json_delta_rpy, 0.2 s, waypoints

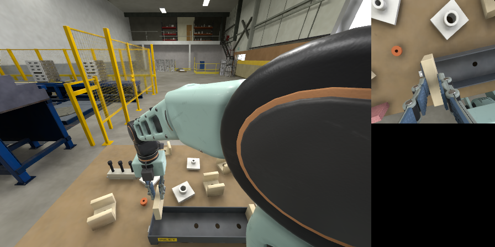R 309 244 192, -4 -5 -100, 4 -100 5, 22. Base. Camera 11 135 651, 89 0 -46, 0 -100 0

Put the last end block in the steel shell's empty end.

{"arm": {"position": {"x": -31.0, "y": 12.0, "z": -13.0}, "rotation": {"roll": 0.5, "pitch": 0.5, "yaw": -3.0}, "grip": 0.08}}
